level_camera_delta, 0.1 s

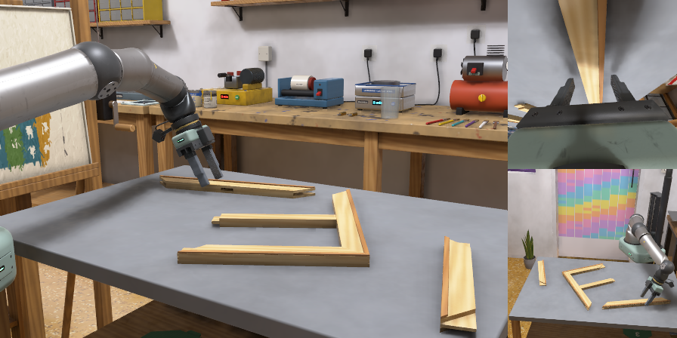R -107 310 1306, 40 90 -15, 35 0 94, 68. Camera 340, 0 22 98, 100 2 0

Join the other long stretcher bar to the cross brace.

R504510498500500500500
